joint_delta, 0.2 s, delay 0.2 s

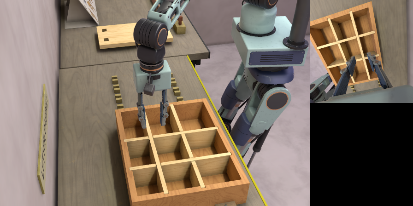R joints -42 53 15 62 -13 68 -43, 446 480 203, -1 -1 -100, 99 16 -1, 44. Torso joints 424. Base. Camera 462 1353 920, -2 -80 -60, -100 3 -1

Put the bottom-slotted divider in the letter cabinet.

done
